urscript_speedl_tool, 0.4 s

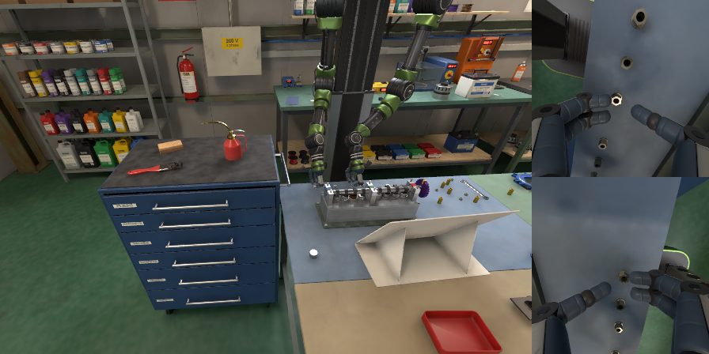R 249 781 1082, 0 100 0, -23 0 97, 22, tips 0 -20 129, 12 19 131, -12 19 131. L 446 782 1091, 0 100 0, 23 0 -97, 24, tips 0 22 130, 12 -19 131, -12 -19 131. Base. Camera 802, -1 56 83, 100 2 0

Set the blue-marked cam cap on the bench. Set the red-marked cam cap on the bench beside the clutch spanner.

speedl(in_tool([0.014, -0.077, -0.173, 0.00, 0.00, 0.09]), a=5) # right
rq_move(97) # right
set_thumb([0.000, -0.070, 0.040]) # right
set_index([0.000, 0.059, 0.038]) # right
set_middle([0.000, 0.059, 0.038]) # right
speedl(in_tool([0.045, 0.084, -0.173, 0.00, 0.00, 0.11]), a=5) # left
rq_move(97) # left
set_thumb([0.000, 0.070, 0.040]) # left
set_index([0.000, -0.059, 0.038]) # left
set_middle([0.000, -0.062, 0.037]) # left
set_base([0.000, 0.000, 0.000])
